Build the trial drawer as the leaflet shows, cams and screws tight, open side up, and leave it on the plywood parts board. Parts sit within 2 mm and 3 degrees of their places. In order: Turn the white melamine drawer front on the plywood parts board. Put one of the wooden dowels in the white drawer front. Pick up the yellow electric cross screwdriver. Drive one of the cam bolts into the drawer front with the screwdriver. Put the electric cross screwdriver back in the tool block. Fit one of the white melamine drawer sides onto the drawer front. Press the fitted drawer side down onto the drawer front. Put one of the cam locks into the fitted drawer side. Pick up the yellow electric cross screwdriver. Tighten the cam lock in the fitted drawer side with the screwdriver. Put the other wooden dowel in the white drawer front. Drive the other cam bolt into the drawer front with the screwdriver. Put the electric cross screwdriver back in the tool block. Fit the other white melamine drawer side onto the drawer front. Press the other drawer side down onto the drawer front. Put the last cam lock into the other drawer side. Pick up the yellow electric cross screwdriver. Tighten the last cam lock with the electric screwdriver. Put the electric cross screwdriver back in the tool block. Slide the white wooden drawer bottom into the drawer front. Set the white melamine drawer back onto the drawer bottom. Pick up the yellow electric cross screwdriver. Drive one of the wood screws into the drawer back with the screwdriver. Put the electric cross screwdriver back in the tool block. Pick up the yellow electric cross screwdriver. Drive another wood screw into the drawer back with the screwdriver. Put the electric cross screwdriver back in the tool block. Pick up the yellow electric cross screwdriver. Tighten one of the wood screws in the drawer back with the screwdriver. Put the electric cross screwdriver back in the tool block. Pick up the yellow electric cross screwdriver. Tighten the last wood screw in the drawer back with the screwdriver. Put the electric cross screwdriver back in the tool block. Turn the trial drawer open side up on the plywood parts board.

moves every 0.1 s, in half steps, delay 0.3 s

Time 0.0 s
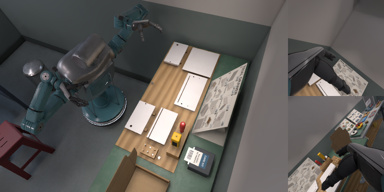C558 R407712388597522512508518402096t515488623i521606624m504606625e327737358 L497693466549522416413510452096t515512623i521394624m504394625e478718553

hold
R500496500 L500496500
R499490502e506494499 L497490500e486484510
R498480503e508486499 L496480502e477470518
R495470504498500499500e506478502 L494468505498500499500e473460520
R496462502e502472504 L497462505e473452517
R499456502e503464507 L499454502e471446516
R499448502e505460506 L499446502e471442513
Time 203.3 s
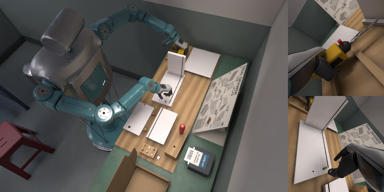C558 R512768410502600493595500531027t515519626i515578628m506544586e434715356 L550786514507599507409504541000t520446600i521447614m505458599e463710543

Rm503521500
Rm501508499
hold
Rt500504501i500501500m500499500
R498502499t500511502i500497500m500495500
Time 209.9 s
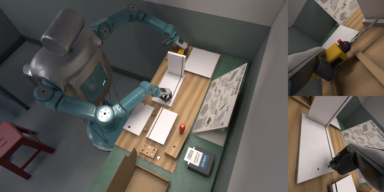C558 R512778410502600493595500531000t515544621i524547625m505548624e433721358 L550786514507599507409504541000t520446600i521447614m505458599e463710543

R500528500t507535477i494478488m497483489
R500530500502500501500t506531481i494480490m497485490
R500528500t505528485i494483492m498486492
Rt504524488i495486493m499488493
Rt504519492i496488495m499490495
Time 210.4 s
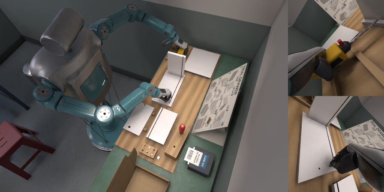C558 R511780410503600493595499531000t515547620i523547624m506547623e432722358 L550786514507599507409504541000t520446600i521447614m505458599e463710542

Rt503515494i496491496m500492496
Rt503510496i498493497m501494497
Rt503506499i500494498m500497499
Rt501502500i499496498m499499499 L503500500
R499520502t501500501i499499500m499501500
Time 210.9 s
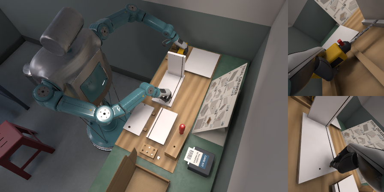C558 R512780410504600493595499531000t514547622i522548625m507548624e432722358 L549786514507599507409504541000t520446600i521447614m505458599e463710542

R498510499t501491502i501507501m500508501
R498502499t501484502i502515501m500515501
R500496500t501482502i500516500m500515500
R498492499t501480503i500511499
R500488500t500492501i499508499
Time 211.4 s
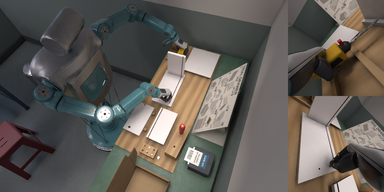C558 R512780410503600493595500531000t514546622i524550626m506552625e433722358 L550786514507599507409504541000t520446600i521447614m505458599e463710543

R500482500t500498500
R500472500t500501500e506480492
R498464499
R498458499
R500468500
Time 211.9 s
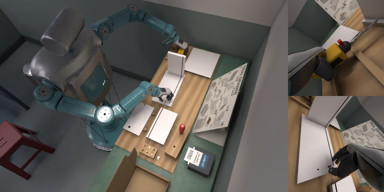C558 R512777410502600494595500531023t515527624i524565625m506565625e433721357 L550786514507599507409504541000t520446600i521447614m505458599e463710543

R500486500
hold
hold
R482484453496486502500 L500478500
R464468406492472501500 L499460502
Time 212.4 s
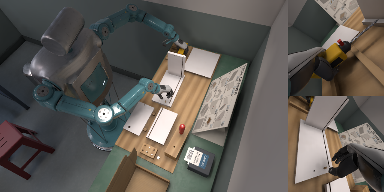C558 R511769410502600494595500531023t515528624i524566625m506566625e434717355 L550786514507599507409504541000t520446600i521447614m505458599e463710543

R454460381492466501500e455470387 L498448499
R452456385494466501500 L498450499
R453440397507468497500 L500450503
R450424408519472494500 L503448500499500502500
R449406424534476490500 L520428485495510504500
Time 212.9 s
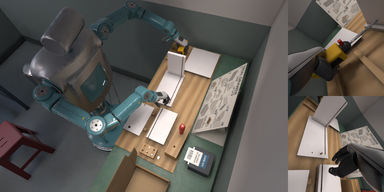C558 R504763391504599489587502549023t515528624i524566625m506566625e428713340 L550778514507599507409504541000t520446600i521447614m505458599e462706544

R449394437545478488500 L539410473490522507500
R451390445551480487500 L550400467486528510500
R451390448552480486500 L550402462486530510500
R451390448555480485500 L536406450489528509500
R452392446555482485500e452516481 L520412434493526510500
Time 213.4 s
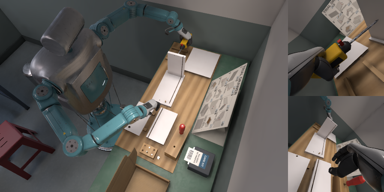C558 R492739371513598517573479565023t515528624i524566625m506566625e408709316 L555760510504600502413503550000t520446600i521447614m505458599e464704543

R449396444552484483500e457514484 L498430417497520510500
R443404439547486482500 L478448403500514510500
R427432426535496478500 L466458397501512508500
R416460415521506473500 L464460396501512508500
R406486408508516471500 L462460394501512508500
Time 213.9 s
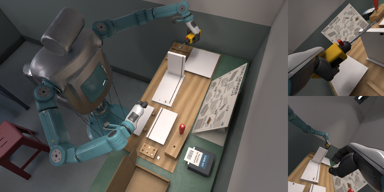C558 R479710359520576561557440556023t515528624i524566625m506566625e393713308 L560738493494600494427500568000t520446600i521447614m505458599e479708527

R404502407501522471500e370520493 L464460396501512508500
R406508408498524472500e380532510 L466460397501514508500
R407512409495526477500e393538522 L466460397501514508500
R410522419489532492500e394526528 L465460394500512510500e529482439
R417530434483538510500e399514531 L464460396500512510500
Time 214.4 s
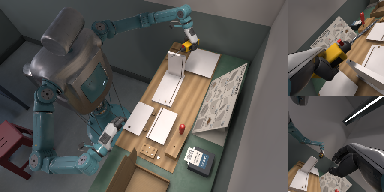C558 R457703336545561566544421542023t515528624i524566625m506566625e367719304 L550728465487599497435493576000t520446600i521447614m505458599e485708518

R432530454481540526500e407490527 L466460397501512508500
R448532470480540535500e419474521 L466462397501512508500
R457534477479540539500e434470517 L464462396501512508500
R460534477479540539500 L464462396501514508500
R463528479482536536500 L462462394498514503500
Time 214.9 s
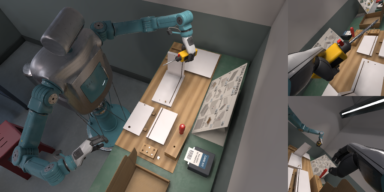C558 R437709318559570540560429536023t515528624i524566625m506566625e339724311 L541718437478598501445487583000t520446600i521447614m505458599e492703501

R470522483486530530500 L460468398495514497500
R483514490491518516500 L455484404488516482500
L450500412480518469500
R500500500 L448508418473520461500
L450510422472520460500
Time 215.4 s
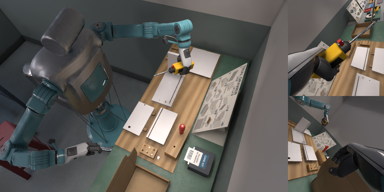C558 R428718311542590510588456521023t515528624i524566625m506566625e327719315 L531709409477597503457487589000t520446600i521447614m505458599e495696479

L449512424472520460500
L449512424473520459500
L450512425475520460500e490540493
L450514425473520461500e487540488
L451514424472518460500e484544481
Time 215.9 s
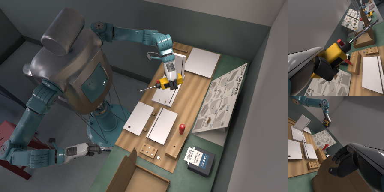C558 R427718311542590509588457520023t515528624i524566625m506566625e326719315 L519712387511598482475520595000t520446600i521447614m505458599e494707477

L451516424473518459500
L451516424475520460500
L453516425475520460500
L458520428480518459500
L466524431485518455500
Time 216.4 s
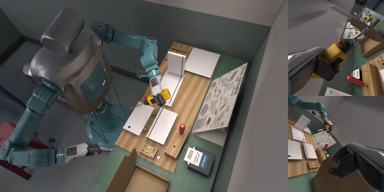C558 R427718311542590509588457520023t515528624i524566625m506566625e326719316 L507716365540580456504546589000t520446600i521447614m505458599e490719473

L470528435492516453500
L475532438496514450500
L479532440499514450500
L480532442499514450500
L483530441499512450500
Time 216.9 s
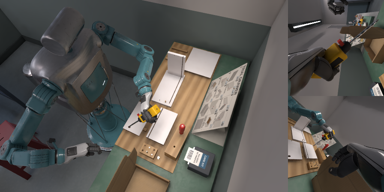C558 R427718311542590509588457520023t515528624i524566625m506566625e326719316 L498721346559552438539549578000t520446600i521447614m505458599e484728463

L483532441499512453500
L483532441499512453500
L485530442499512453500
L487526449500510458500
L491520461500508468500
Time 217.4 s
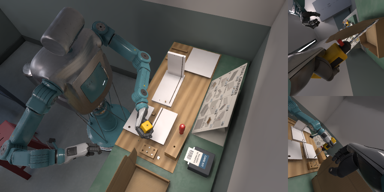C558 R427718311542590509588457520023t515528624i524566625m506566625e326719316 L493728329568522430565525571000t520446600i521447614m505458599e478730453

L495514479501506481500
L499504494502502494500
hold
L502498501
hold
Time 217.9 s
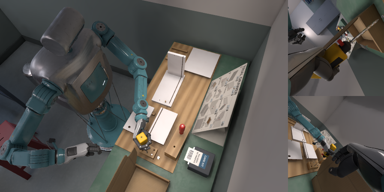C558 R427718311542590509588457520023t515528624i524566625m506566625e326719316 L490733319565501424575505565000t520446600i521447614m505458599e472730443

hold
hold
L503498500502500501500
hold
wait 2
L499506502502500501500
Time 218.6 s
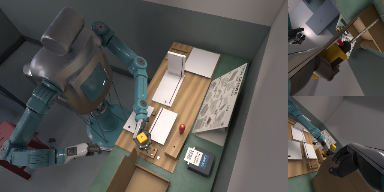C558 R427718311542590509588457520023t515528624i524566625m506566625e326719316 L490733319566502425575505566000t520446600i521447614m505458599e472730443

L499510502503500502500
L500510500
L500506497
hold
L500500497
L500500497
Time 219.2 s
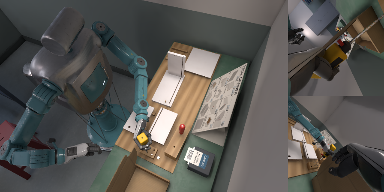C558 R427718311542590509588457520023t515528624i524566625m506566625e326719316 L490734319566503425575504566000t520446600i521447614m505458599e472730443

L500500497
L500502500
hold
L500504500
hold
